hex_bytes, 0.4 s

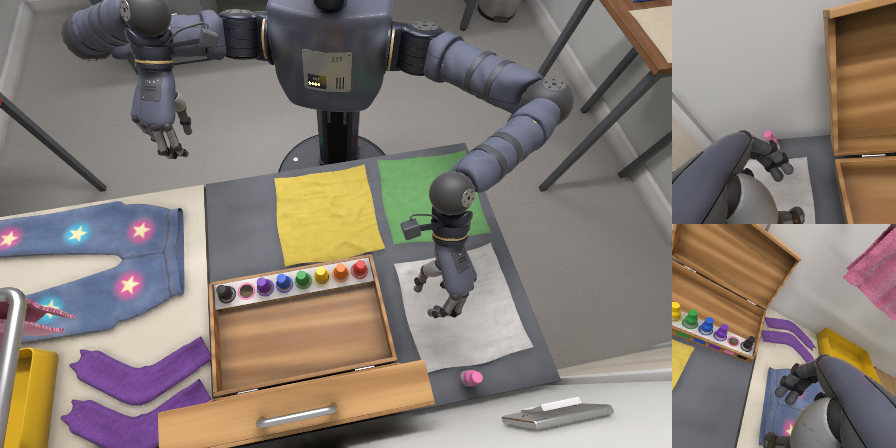R -308 590 453, 0 100 0, -12 0 -99, 38, tips 15 20 125, 24 73 125, 6 73 125, -10 40 66, -22 39 59. L 170 716 168, -31 93 -20, -54 0 84, 36, tips 15 -21 124, 24 -72 125, 6 -72 126, -10 -40 66, -21 -39 60. Base. Camera 863, -1 91 42, 100 1 0

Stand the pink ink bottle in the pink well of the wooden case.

8008008008008008009BB80080080080080080080080080080080080080080080073E54D7F78E980859BA1E800800800800800800800800800800800800800800800800800800
